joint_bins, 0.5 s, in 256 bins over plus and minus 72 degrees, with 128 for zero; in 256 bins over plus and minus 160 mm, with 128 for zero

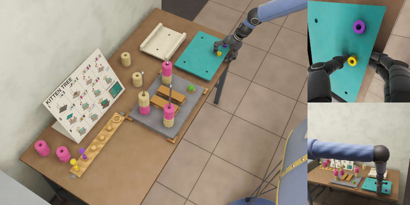R joints 85 89 -127 92 -27 -2 -88, 549 -814 39, 36 1 -93, -93 0 -36, 62, tips 0 -43 177, 15 41 178, -15 41 178. Torso joints 788. Base. Camera 424 588 1501, 22 -52 -83, -93 -37 -1

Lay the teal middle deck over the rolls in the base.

128 128 128 128 128 128 128 64 128 142 125 128 119 126 128 117 126 128 128 128 128
